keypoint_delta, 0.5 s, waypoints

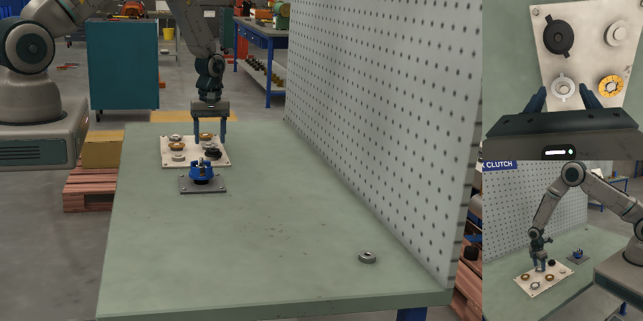R -83 458 1519, 0 100 0, -98 0 -18, 66. Base. Camera 498, 1 33 95, 100 -2 0

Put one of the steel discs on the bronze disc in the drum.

R499507499461501494540501508 B500500500
